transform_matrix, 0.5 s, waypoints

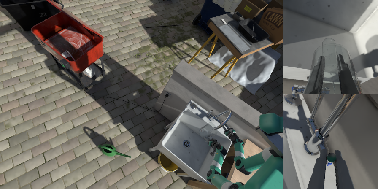R 222 -390 416, 75 -42 -51, -20 -88 42, 14. L 190 -177 375, 39 -35 -85, 67 74 0, 22. Base. Camera 437 618 1730, 29 -34 -90, -55 -83 13
right matrix: 0.630 -0.202 0.750 0.222 0.213 -0.884 -0.417 -0.390 0.747 0.422 -0.513 0.416; gripper: 0.014
left matrix: -0.628 0.671 0.394 0.190 0.570 0.741 -0.355 -0.177 -0.530 0.002 -0.848 0.375; gripper: 0.022
base: 0.000 0.000 0.000

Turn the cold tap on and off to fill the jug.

right matrix: 0.488 0.426 0.762 0.215 0.870 -0.304 -0.388 -0.364 0.066 0.852 -0.519 0.388; gripper: 0.009
left matrix: -0.626 0.671 0.397 0.192 0.569 0.741 -0.356 -0.177 -0.533 0.002 -0.846 0.375; gripper: 0.000
